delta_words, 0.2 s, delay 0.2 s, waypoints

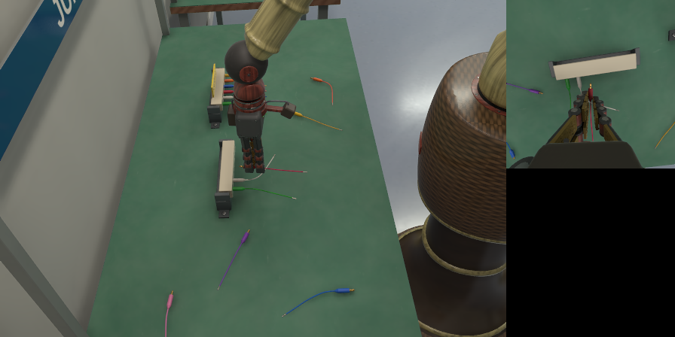R -49 800 767, 0 100 0, 11 0 99, 8. Base. Camera 879, -5 73 68, 100 7 0

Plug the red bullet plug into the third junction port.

R left 6 down 16 away 6 ccw 7 close 8 B500500500
